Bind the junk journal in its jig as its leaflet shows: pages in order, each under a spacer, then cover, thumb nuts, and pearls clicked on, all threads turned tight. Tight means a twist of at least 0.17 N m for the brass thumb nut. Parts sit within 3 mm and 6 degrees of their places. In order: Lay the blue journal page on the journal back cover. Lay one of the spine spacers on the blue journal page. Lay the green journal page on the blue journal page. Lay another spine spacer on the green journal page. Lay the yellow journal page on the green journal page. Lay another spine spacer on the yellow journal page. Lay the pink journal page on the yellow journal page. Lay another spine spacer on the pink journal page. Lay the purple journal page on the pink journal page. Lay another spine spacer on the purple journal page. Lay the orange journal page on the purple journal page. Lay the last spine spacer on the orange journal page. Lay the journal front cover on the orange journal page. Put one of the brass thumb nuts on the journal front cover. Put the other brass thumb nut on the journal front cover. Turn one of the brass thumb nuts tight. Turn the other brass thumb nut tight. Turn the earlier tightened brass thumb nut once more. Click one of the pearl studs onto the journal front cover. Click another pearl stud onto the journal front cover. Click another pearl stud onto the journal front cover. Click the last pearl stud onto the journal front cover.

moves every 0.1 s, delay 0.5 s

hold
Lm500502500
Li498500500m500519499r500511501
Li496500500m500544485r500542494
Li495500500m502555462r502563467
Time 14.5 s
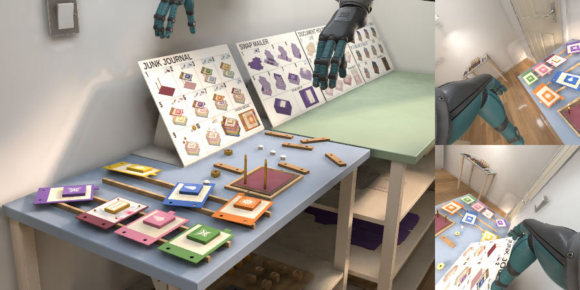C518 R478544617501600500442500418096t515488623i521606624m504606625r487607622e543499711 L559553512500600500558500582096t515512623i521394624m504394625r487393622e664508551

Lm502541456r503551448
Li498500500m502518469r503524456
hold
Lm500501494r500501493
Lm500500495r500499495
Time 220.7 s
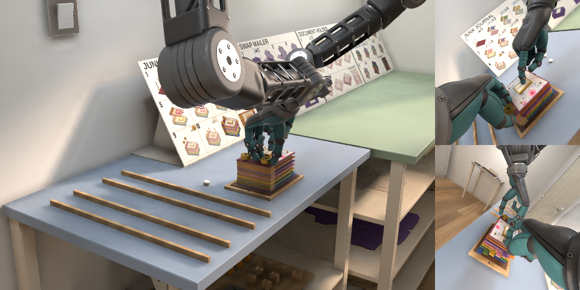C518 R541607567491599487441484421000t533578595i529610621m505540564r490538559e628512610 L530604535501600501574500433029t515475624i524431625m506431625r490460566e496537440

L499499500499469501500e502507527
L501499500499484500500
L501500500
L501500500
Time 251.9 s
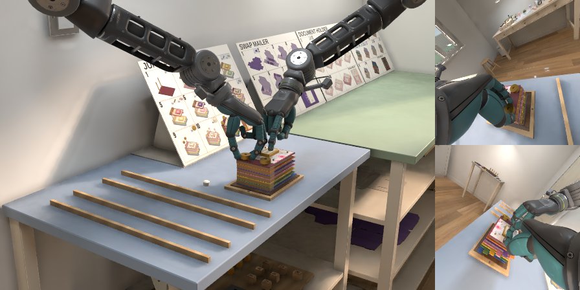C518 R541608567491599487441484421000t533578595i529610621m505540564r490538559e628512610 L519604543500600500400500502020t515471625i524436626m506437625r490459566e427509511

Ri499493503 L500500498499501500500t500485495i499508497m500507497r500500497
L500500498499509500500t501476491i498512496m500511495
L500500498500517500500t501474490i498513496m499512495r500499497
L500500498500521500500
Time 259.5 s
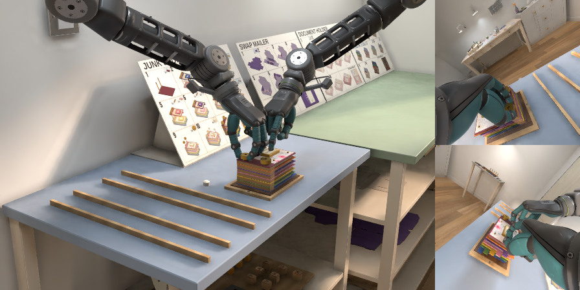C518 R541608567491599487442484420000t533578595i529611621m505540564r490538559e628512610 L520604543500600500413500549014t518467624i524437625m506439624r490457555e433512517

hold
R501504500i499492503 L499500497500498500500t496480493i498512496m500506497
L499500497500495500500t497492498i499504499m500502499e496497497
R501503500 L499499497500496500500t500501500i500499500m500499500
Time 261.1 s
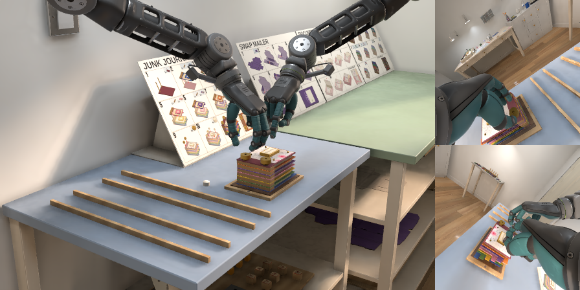C518 R541599567491599488441485420000t533578595i528608622m505540564r490538559e631507612 L519597542500600500419500559033t516477624i524429625m506429625r490459563e432509520

hold
L500500501
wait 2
Rt500498502
Rt499484516i496500501m500501501
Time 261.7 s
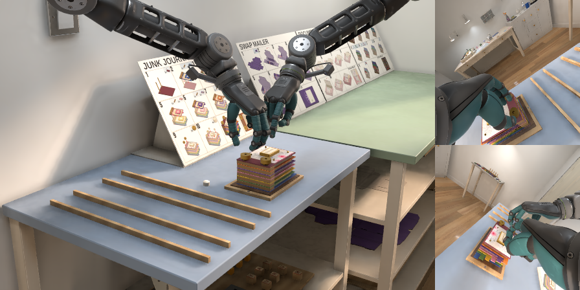C518 R541599567491599488441485420000t533578595i529609621m505540564r490538559e631507612 L519597542500600500419500559033t515477624i524429625m506429625r490460566e433509520

Rt494457529i491498502m500501505r500500502
Rt489432528i491496502m501501506r500501505
Rt486429513i492496501m501502507r500502506
Rt487450500i494498500m501502505
Rt492473495m500502504r500501503
Rt496489497
Rt499496499
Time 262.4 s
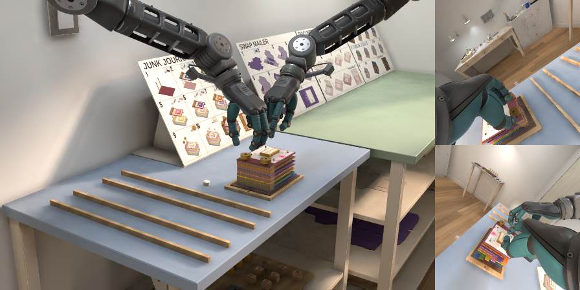C518 R541599567491599488441485420000t531562611i524610622m505541566r490538559e631507612 L520597542500600500419500559033t515477624i524429625m506429625r490460566e433509520

hold
hold
hold
hold
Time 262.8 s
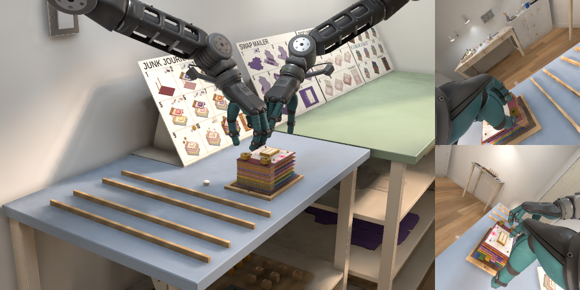C518 R541599567491599488441485420067t516492624i515606623m506543573r490540565e631507612 L520597542500600500419500559033t515477624i524429625m506429625r490460566e433509520

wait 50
R500490501t500504501i500496502 L498491498
R498482500500498500500t500516501i500481498 L495482496
R490484498501493499500t500516499 L486476490
R481493493502487499500t500513496i500487494 L478475483e477479483
R473501487502483499500t500510490i501488485 L471471476
R471505486502482499500t501511485i502489487 L469468475
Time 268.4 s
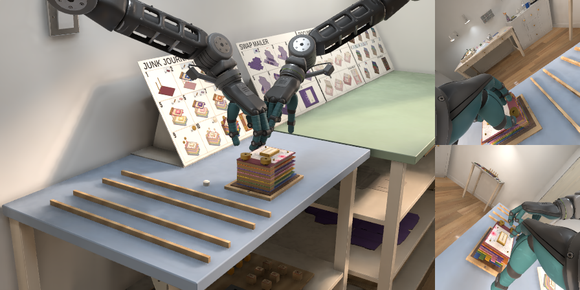C518 R541599567491599488441485420072t515488623i515606623m506543574r490540566e631507612 L519597542500600500419500559033t515477624i524429625m506429625r490460566e433509520

R471508486502481499500t501511487i502490490e455527503 L469468474
R471508486502481499500t501512492i501491497 L469469474
R471508486503481499500t501510497i500494499 L473472477
R471507486503482499500t500505499i500495500 L478477481
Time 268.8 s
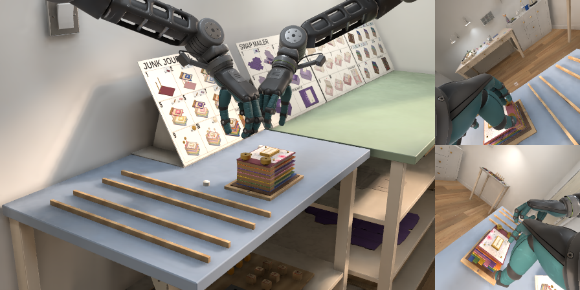C518 R536594565493599489452487413044t515506621i515586620m506543574r490540566e628508613 L513587537500600501419499559033t515477624i524429625m506429625r490460566e426503516

R471507486503481500500i500497500 L485484487
R470508487502481500500 L490490492
R471508486502481500500t501502500i500499500 L495495496
R471509486503482500500t501500500
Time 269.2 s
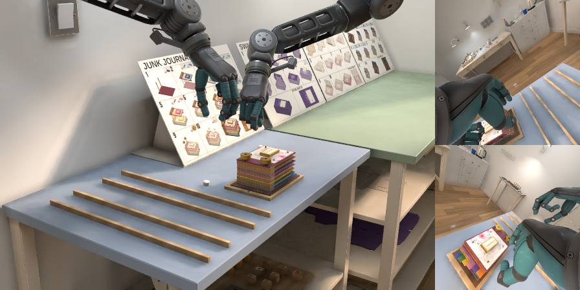C518 R525597560497600490476490403022t516520607i517571608m506543574r490540566e611519614 L500574527500600501419499559033t515477624i524429625m506429625r490460566e415492502

R471510486503481500500t500502499i500497499m500500499r500500499
R471514486503481501500t500502500i500499500m500501500r500501500
R472522486502482501500t500502499i500498499m500500499
R475531487502484501500t500501500i500501500m500500501r500500501
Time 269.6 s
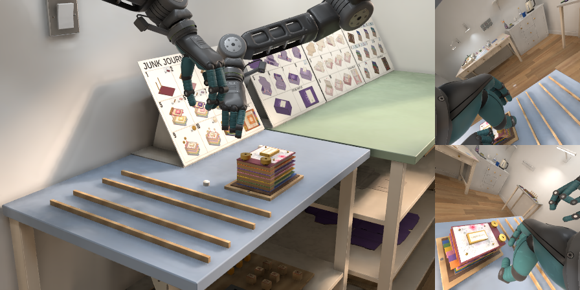C518 R513600554500600493503493400016t516524607i517567608m506543574r490540566e591526612 L494568522500600500419499559033t515477624i524429625m506429625r490460566e411485491

R484535491502490501500 L500500500
R493534496501495501500
R500527500i500501501
R500518500500500500500
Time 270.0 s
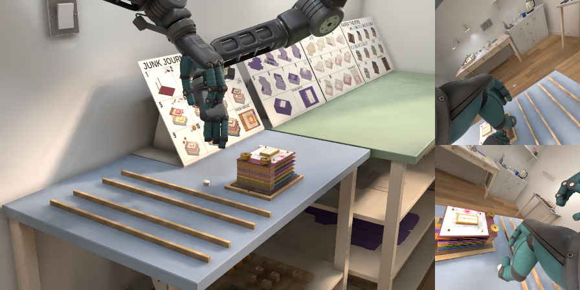C518 R501605548500600497529497404014t517526606i517566607m506544574r490540566e570530606 L494568522499600500419499559033t515477624i524429625m506429625r490460566e411485490

R500509500
hold
R500500501
hold
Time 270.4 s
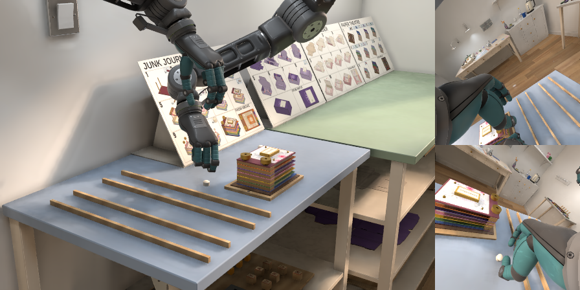C518 R495619545500600499542499409013t517527606i518567607m506543575r490540567e557532596 L494568522500600500419500559033t515477624i524429625m506429625r490460566e411485490

hold
hold
R500505500
R500510500
R500512499
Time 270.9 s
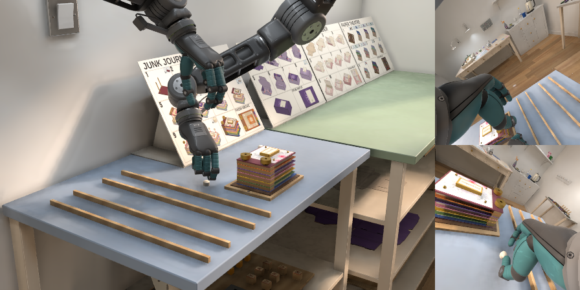C518 R495622545500600499541499409013t517527606i518567608m506543575r490540567e556533593 L494568522500600500419499559033t515477624i524429625m506429625r490460566e411485490

R500509499
R500506500
R500504500
hold
hold
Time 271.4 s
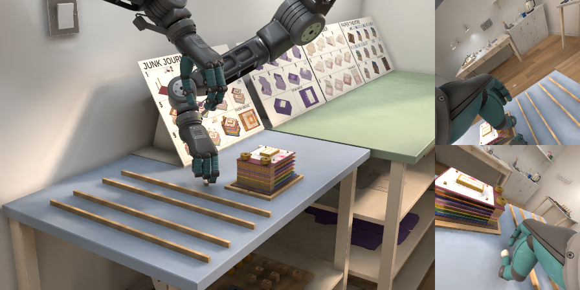C518 R495625545500600499541499409013t517527606i518567608m506543575r490540567e555533592 L494568522500600500419500559033t515477624i524429625m506429625r490460566e411485490

hold
Rt500505500i500495500
hold
Ri501495500
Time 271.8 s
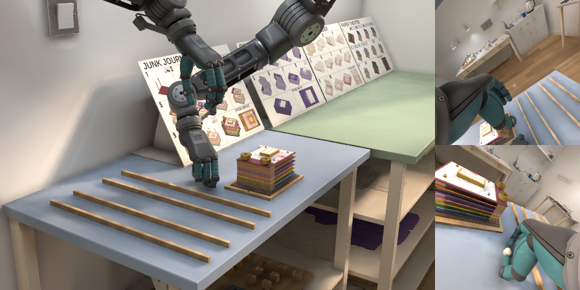C518 R495627545500600499541499409013t517527606i518567608m506543575r490540567e554534590 L494568522500600500419499559033t515477624i524429625m506429625r490460566e411485490

Ri501495499
Ri501495500
Rt500502500i500495500
Rt501499499i500499499m500500499r500500499
Rt501502499i500498498m500500497r500500497
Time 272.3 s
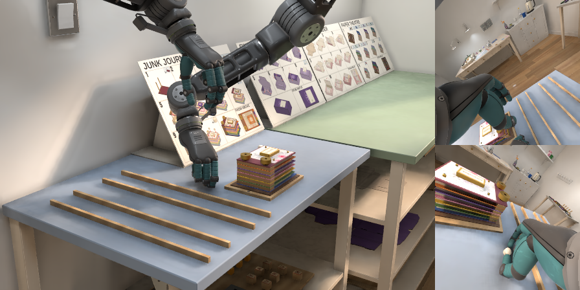C518 R495627545500600499541499409007t517531606i518563608m506543575r490540567e554534590 L494568522500600500419500559033t515477624i524429625m506429625r490460566e411485490

Rt501503498i501497497
R500497500t501505498i501496498m500500497r500500497
R500492500t500504499i501495499m500500497r500500497e501497507
R500484500m500500497e503495513 Le500497503
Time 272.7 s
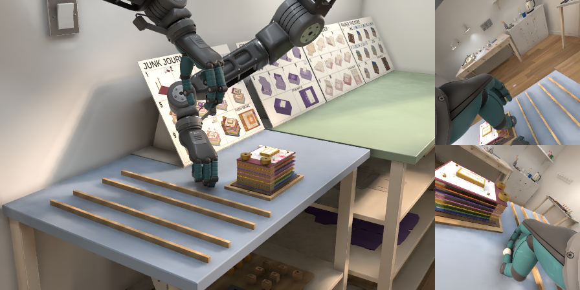C518 R495627545500600499541499409005t517531606i518559609m506543575r490540567e554534590 L494568522500600500419500559033t515477624i524429625m506429625r490460566e411485490

R501476501m500500497r500500497
R507466501500496500500i501495497m500500497r500501497
R515461501500492500500t500505497i501494497m500500497
R524462502500487500500m500500497r500501497
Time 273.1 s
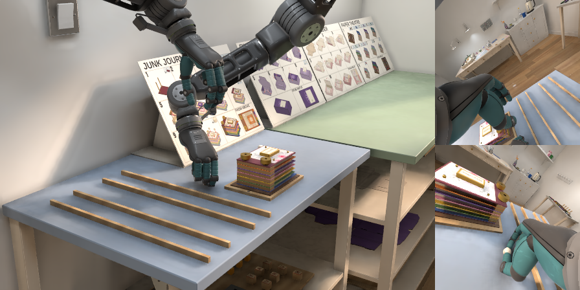C518 R495626545500600499541499409003t518533606i519559607m506544571r490540563e554534590 L494568522500600500419500559033t515477624i524429625m506429625r490460566e411485490

R531467503500483499500
R534473503500481499500m500501498r500501498
R534478502500480499500
R534485503500480499500
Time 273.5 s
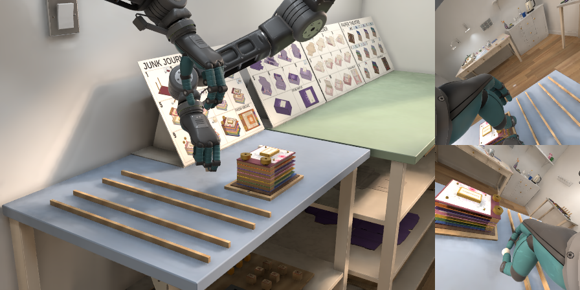C518 R497615545500600499544500410003t518533607i519558608m506544567r490541559e557532597 L494568522500600500419499559033t515477624i524429625m506429625r490460566e410484491

R532492503500482499500
R525506502500486499500
R516516501500491500500
R507517500
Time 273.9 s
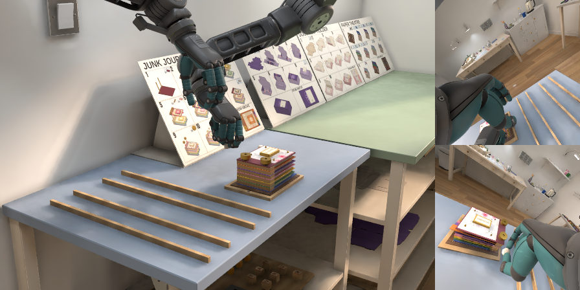C518 R509602546500600500564500423003t518533607i519558608m506544564r490542557e563528606 L494568522500600500419500559033t515477624i524429625m506429625r490460566e410484491

R503512500
hold
hold
hold
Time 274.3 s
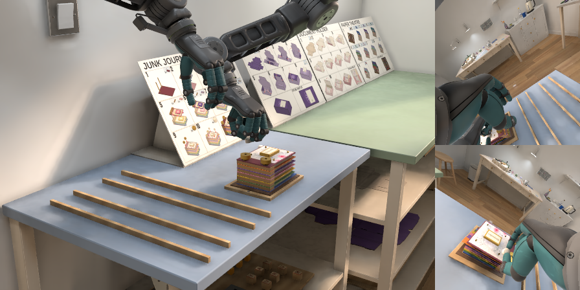C518 R521601547500600500580500440004t518533607i519558608m506545564r490542556e567526610 L494568522500600500419500559033t515477624i524429625m506429625r490460566e410484491

R500501499500500503500
R500501499501500506500
R501501499501500507500e507496506
R501501499501500508500
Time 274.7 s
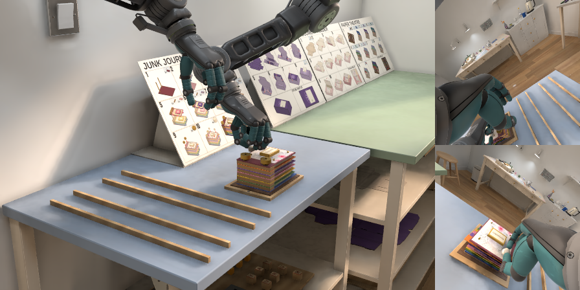C518 R522605547500600500581500441004t518533607i519558608m506545564r490542556e567527608 L494568522500600500419500559033t515477624i524429625m506429625r490460566e410484491

R501502500501500508500
R501502499501500507500
R500502499500500505500
R500503500
R500504500
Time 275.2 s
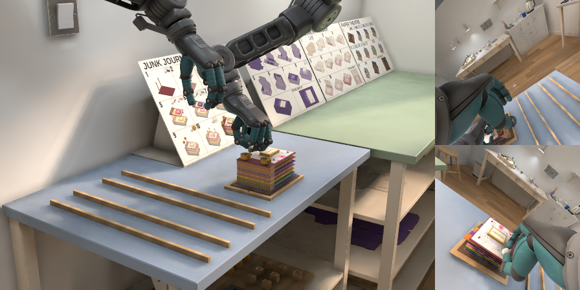C518 R522606547493600501581506441003t518533607i519559608m506545564r490542556e569527610 L494568522500600500419500559033t515477624i524429625m506429625r490460566e410484491

R500504500
hold
hold
hold
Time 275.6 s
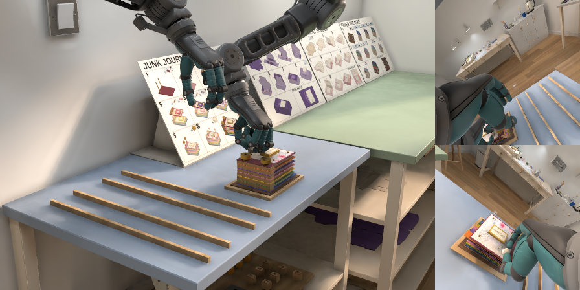C518 R522606547484599502580514441003t518533607i519559608m506545564r490542556e572526611 L494568522500600500419500559033t515477624i524429625m506429625r490460566e411484491

R500501500t500507497i501492496m500500499r500501500
R500502500t500509496i502490495
R500504500
R500505500i501490495
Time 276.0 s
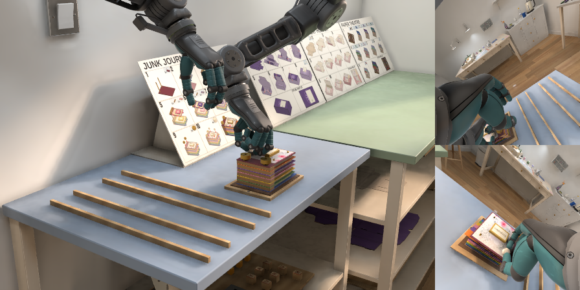C518 R522608547483599502580515441003t518533607i519559608m506545564r490542556e572526611 L494568522500600500419500559033t515477624i524429625m506429625r490460566e411484491

R501506500r500500499
R501507500
R500507499
hold
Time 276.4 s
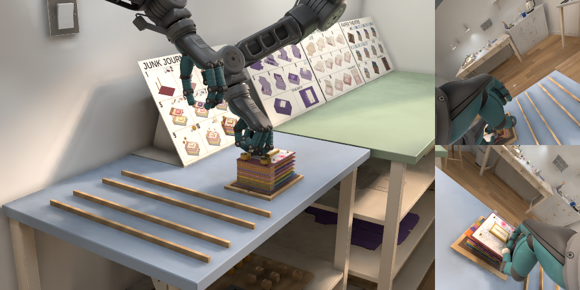C518 R522608547483599501580514441003t518533607i519559608m506545563r490543556e572526611 L494568522500600500419499559033t515477624i524429625m506429625r490460566e411484491

hold
R500503499t501507497i501492496
R500499500t501505498i501493497
R500498500i501494497
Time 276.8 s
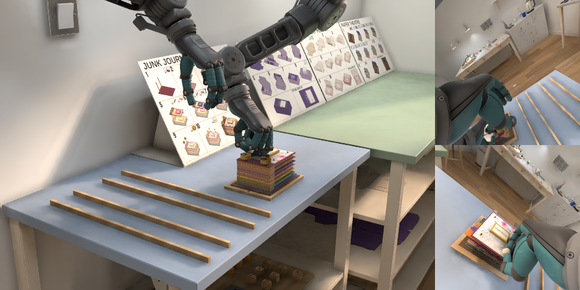C518 R522608547483599502580515442003t517533606i518559608m506545563r490543556e572526611 L494568522500600500419499559033t515477624i524429625m506429625r490460566e411484491

R500497500t501504498i501494497r500500501
Rt501503498i501495497m500500501
Rr500499502
Rt500502499i501495498m500500502
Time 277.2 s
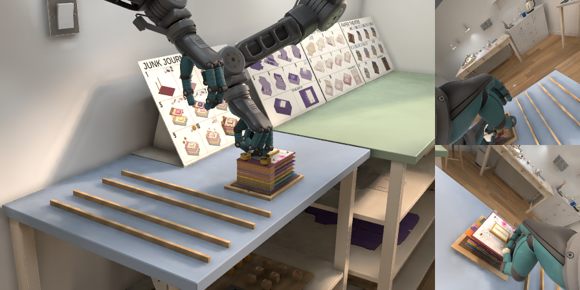C518 R522608547483599502580515442003t517533606i518559608m506545563r490543555e572526611 L494568522500600500419499559033t515477624i524429625m506429625r490460566e411484491

Rm500500502r500499502
Ri501497498
Rt500501499i500499499m500500499r500501500
Rt500499500i500501500r500501499
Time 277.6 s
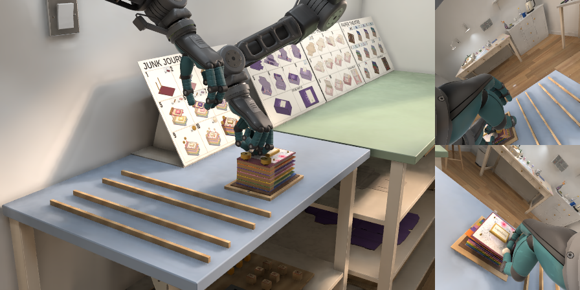C518 R522608547483599502580515441003t518533606i518559609m506545563r490543556e572526611 L494568522500600500419500559033t515477624i524429625m506429625r490460566e410484491

Rt500497500i499504500
Rt500494501i499506500
Ri499508499m500499504r500498503
Rt500497500i500505499m500500506r500498506
Rm500500506r500498507
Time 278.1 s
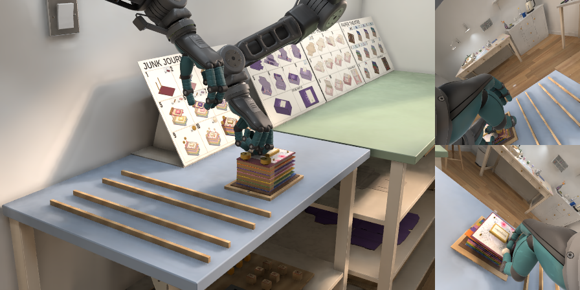C518 R522607547483599502580515441004t518533607i518559609m506545565r490543558e572526611 L494568522500600500419499559033t515477624i524429625m506429625r490460566e410484491

Rm500500506
R501496500r500500503
R503491500m500500503
R506486506r500500501
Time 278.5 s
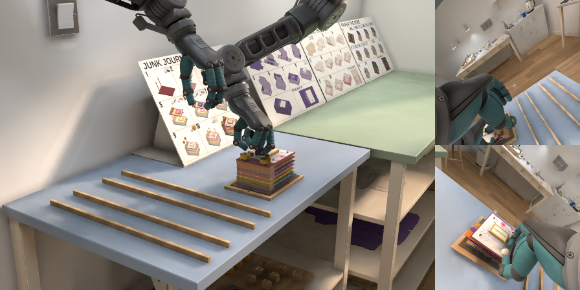C518 R522607547483599501580514441012t518527607i517566608m506544566r490542559e572526611 L494568522500600500419499559033t515477624i524429625m506429625r490460566e411484491

R510486513500500499500m500500501
R516494527500500497500
R520503537499500495500
R524509544499500494500
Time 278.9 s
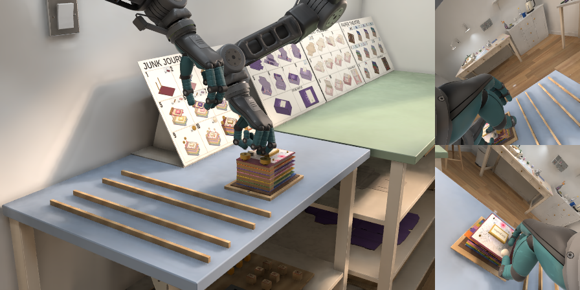C518 R522606547483599501580514441013t518527607i518567608m506544573r490540565e573526611 L494568522500600500419500559033t515477624i524429625m506429625r490460566e411484491

R525511547500500495500
R525512548500500495500
R525512548499500495500
R524516546499500495500
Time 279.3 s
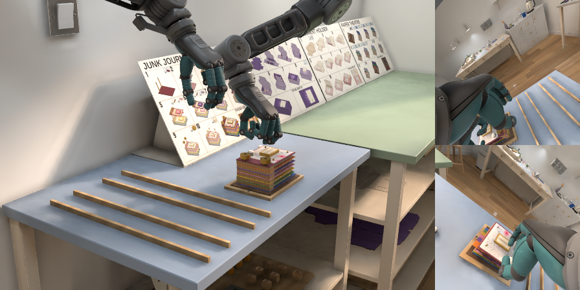C518 R527603554486599501580512441013t518527607i518567608m506544574r490540566e577523615 L494568522500600500419499559033t515477624i524429625m506429625r490460566e411484491

R523522542500500495500
R517527532500499496500
R511528520500499497500
R505523509
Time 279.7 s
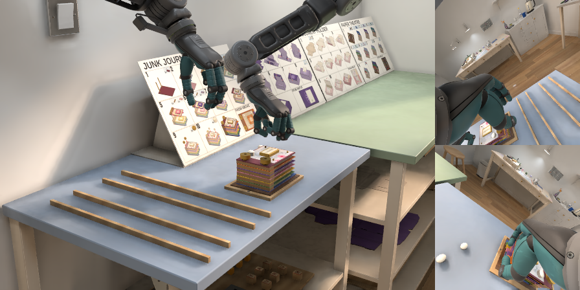C518 R538607573493600500581506441013t518527607i518567608m506544574r490540566e587517621 L494568522500600500419500559033t515477624i524429625m506429625r490460566e411484491

R502517503
hold
R500503500
Re498498502
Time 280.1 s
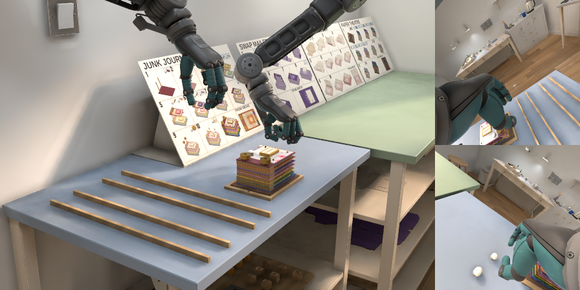C518 R546616589499600499581500442013t518527607i518567608m506544574r490540566e592515622 L494568522500600500419499559033t515477624i524429625m506429625r490460566e410484491

hold
hold
R500505500
R500510500
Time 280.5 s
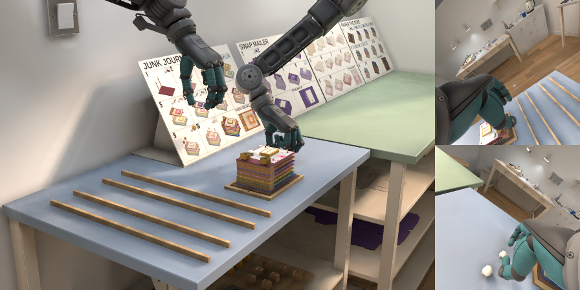C518 R547622590500600499581500442013t518527607i518567608m506544574r490540566e590518620 L494568522500600500419499559033t515477624i524429625m506429625r490460566e411484491

R500512500
R500509500
R500506500
R500504500
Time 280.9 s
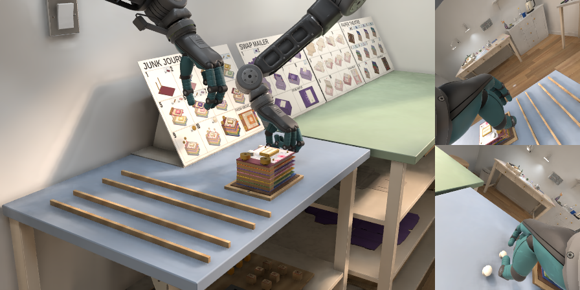C518 R547622590500600500581500442013t518527607i518567608m506544574r490540566e590517621 L494568522500600500419500559033t515477624i524429625m506429625r490460566e411484491

hold
R500501500
hold
hold
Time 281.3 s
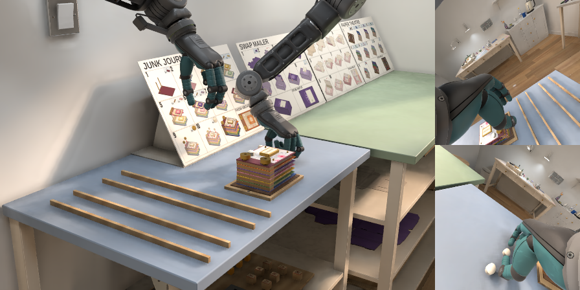C518 R547626590500600499581500442013t518527607i518567608m506544574r490540566e589519619 L494568522500600500419499559033t515477624i524429625m506429625r490460566e411484491

Rt500505500i500495500
hold
Ri500495500
Ri501495500
Rt500501500i501495500
Rt500502500i501495500
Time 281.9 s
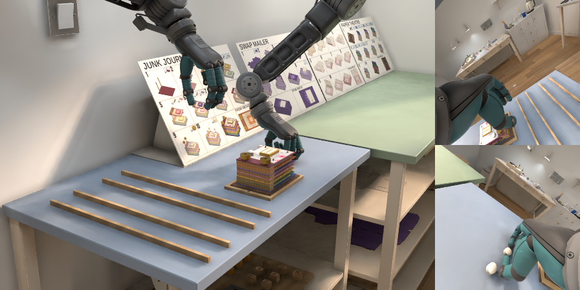C518 R547627590500600500581500442013t518527607i518567608m506544574r490540566e588520619 L494568522500600500419499559033t515477624i524429625m506429625r490460566e411484491

Rt500499499i500499499
Rt500502498i500497498m500500497r500500498
R500498500t500503497i500497497r500500497
R500495500t501505498i501495498m500500497
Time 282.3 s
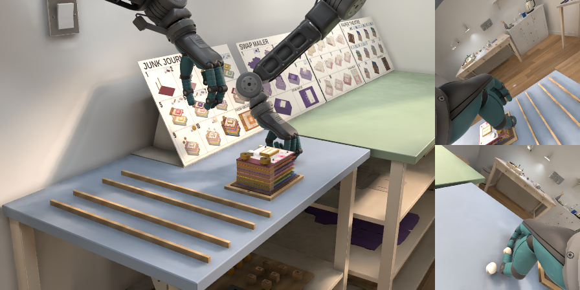C518 R547627590500600500581500442005t518532607i518561608m506544574r490540566e588520619 L494568522500600500419499559033t515477624i524429625m506429625r490460566e411484491

R500488499m500500497r500500497
R499481497m500500497r500500497
R497475489m500500497
R494473476m500500497r500501497
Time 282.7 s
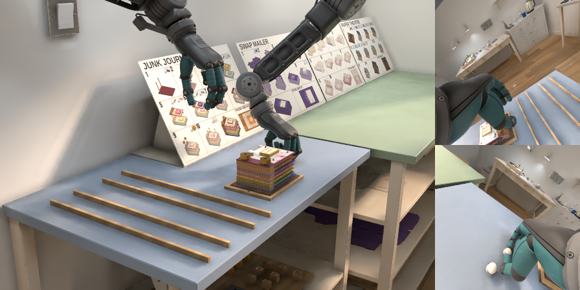C518 R547627590500600500581500442005t517532606i518559608m506544573r490540565e588520619 L494568522500600500419499559033t515477624i524429625m506429625r490460566e411484491

R492474463
R490476455m500500497r500501497
R488477452e486506496
R488477451m500500497r500501498e482507494
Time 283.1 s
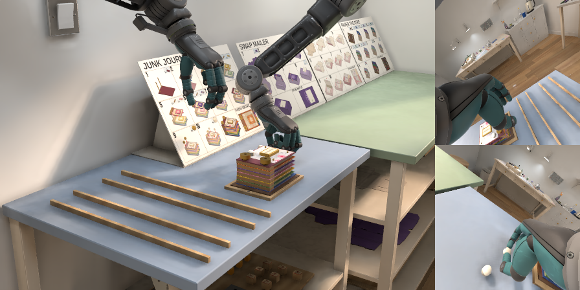C518 R547621589500600500581500442003t518533606i519559608m507544569r490540561e590518620 L494568522500600500419500559033t515477624i524429625m506429625r490460566e410484491

R488477451
R489478450
R489481450
R488486450
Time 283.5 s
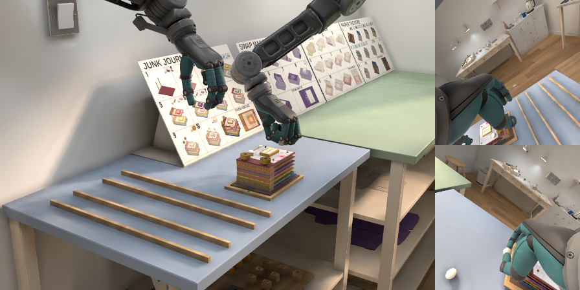C518 R543611574500600500581500442003t518533606i519559608m507544565r490542558e590517621 L494568522500600500419500559033t515477624i524429625m506429625r490460566e410484491

R490497458
R493511471
R497517485
R499515494
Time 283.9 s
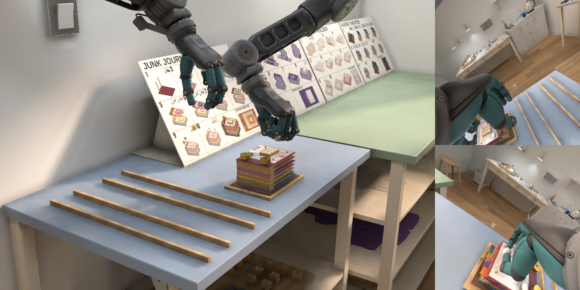C518 R538602554500600500582500442003t518533606i519559608m507544563r490542556e582521618 L494568522500600500419500559033t515477624i524429625m506429625r490460566e411484491

R500509499
hold
hold
hold
